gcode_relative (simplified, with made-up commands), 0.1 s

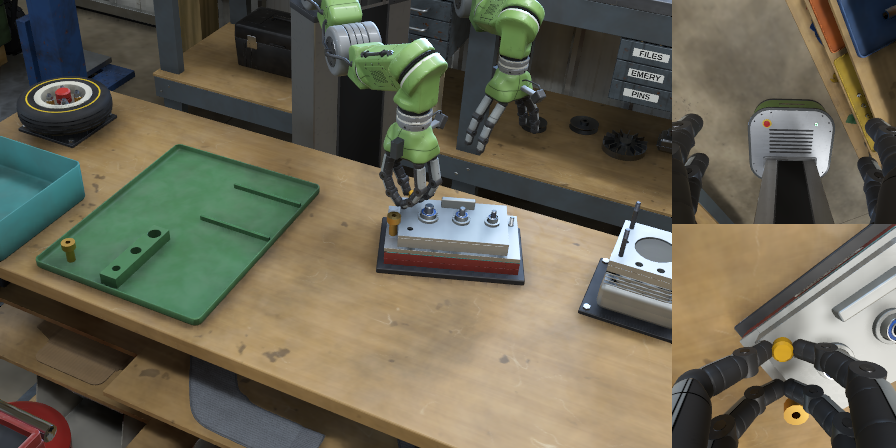R 517 -300 97, 1 0 -100, 96 28 1, 13, tips 18 -15 146, 18 14 147, -18 5 146, -18 -6 146. L 386 46 54, 0 0 -100, 0 -100 0, 126, tips 18 74 147, 18 -74 147, -18 -74 147, -18 74 147. Base. Camera 1514 -1118 984, -67 45 -60, 54 84 2

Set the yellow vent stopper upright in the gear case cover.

T1 G91 G1 X0.0 Y0.0 Z3.9 A0.0 B0.0 C0.0 S0.0
